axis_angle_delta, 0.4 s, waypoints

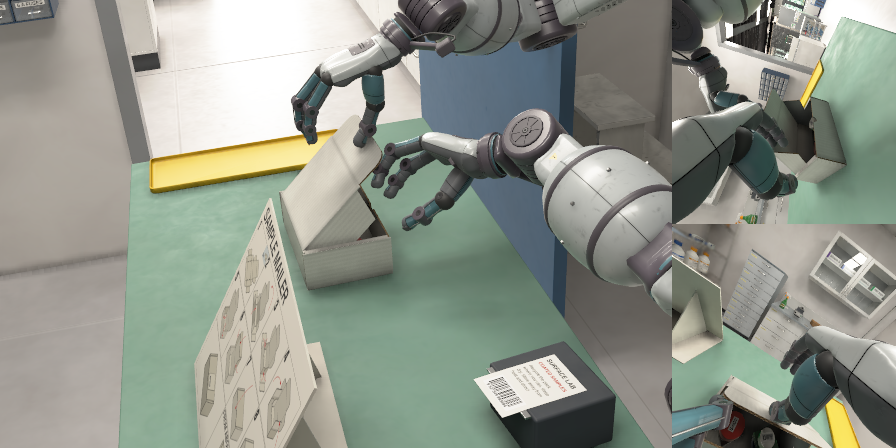R 659 -276 1084, 30 1 -95, 95 0 30, 62, tips 21 17 153, 30 99 155, 6 99 154. L 590 -152 1005, 72 -12 -69, -17 92 -34, 59, tips 21 -22 153, 30 -94 155, 6 -108 154. Base. Camera 893 1017 1675, -14 -85 -50, -97 22 -9

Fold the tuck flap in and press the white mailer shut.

right position: 0.0 -0.1 -0.1; gripper: 6.3; thumb: 0.0 -0.1 0.0; index: 0.0 0.0 0.0; middle: 0.0 0.0 0.0
left position: 0.7 1.5 -0.1; rotation: -0.65 0.63 0.43 16.7; gripper: 9.3; thumb: 0.0 1.7 0.1; index: 0.0 -1.7 0.0; middle: 0.0 -2.2 0.0
base: 0.0 0.0 0.0
